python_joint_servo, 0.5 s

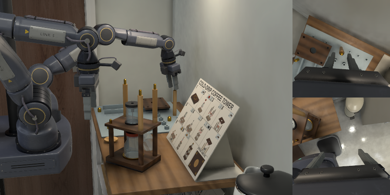R joints -2 -22 -10 119 -24 80 7, 241 -335 293, 0 0 -100, -20 -98 0, 110. L joints 5 58 -15 40 -9 68 10, 689 360 162, 19 7 -98, 35 -94 0, 39. Torso joints 506. Base. Camera 172 -1631 712, 18 94 -28, 98 -19 -1
right.servo_j([-0.026, -0.386, -0.177, 2.085, -0.417, 1.400, 0.128])
right.gripper.move(0.110)
left.servo_j([0.080, 1.004, -0.256, 0.695, -0.165, 1.180, 0.175])
left.gripper.move(0.039)
torso.move(0.506)
base.move(0.000, 0.000, 0.000)

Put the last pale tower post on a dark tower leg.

right.servo_j([-0.026, -0.386, -0.177, 2.086, -0.417, 1.400, 0.128])
left.servo_j([0.112, 1.089, -0.251, 0.668, -0.159, 1.116, 0.175])
